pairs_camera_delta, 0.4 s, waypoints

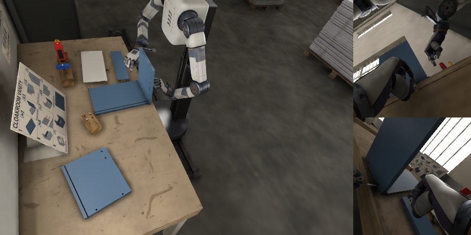R -311 -323 1475, -32 87 37, -25 30 -92, 0, tips 21 44 80, 18 48 125, 6 44 75, -10 41 66, -23 39 60. L -198 -232 1496, -97 9 -23, -12 63 76, 0, tips 18 -37 106, 19 -56 108, 7 -45 63, -10 -43 56, -22 -42 51. Base. Camera 1888, 16 -63 -76

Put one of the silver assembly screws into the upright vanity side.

R: position x=+0 y=+0 z=+0 thumb thumb_x=+1 thumb_y=+0 thumb_z=+0 index index_x=+0 index_y=+1 index_z=+0 middle middle_x=+0 middle_y=-1 middle_z=+0 ring ring_x=+0 ring_y=+0 ring_z=+1 little little_x=+0 little_y=+0 little_z=+0 | L: position x=-4 y=+1 z=-2 rotation rx=-3.1 ry=-8.5 rz=+1.8 thumb thumb_x=+1 thumb_y=-5 thumb_z=-3 index index_x=+1 index_y=+4 index_z=-2 middle middle_x=+0 middle_y=+0 middle_z=+0 ring ring_x=+0 ring_y=+0 ring_z=+0 little little_x=+1 little_y=+0 little_z=+1 | base forward=+0 left=+0 turn_left=+0.0
